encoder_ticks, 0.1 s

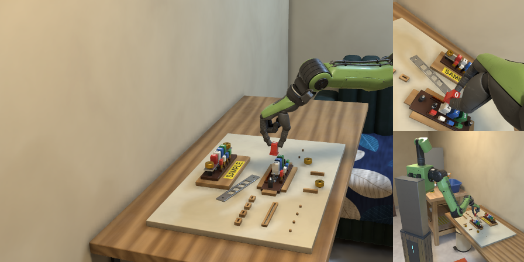R joints -5 27 106 -73 46, 445 -352 965, -1 -1 -100, 80 -60 0, 7, tips 15 30 125, 16 59 125, 6 44 68, -10 42 60. Torso joints 899. Base. Camera 954 888 1491, -21 -92 -34, -97 24 -5
1985,2350,3255,1220,2573,7,15,30,125,16,59,125,6,44,68,-10,42,60,899,0,0,2048

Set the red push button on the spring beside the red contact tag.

2000,2319,3175,1277,2553,0,15,34,124,16,55,124,6,44,69,-10,41,61,899,0,0,2048
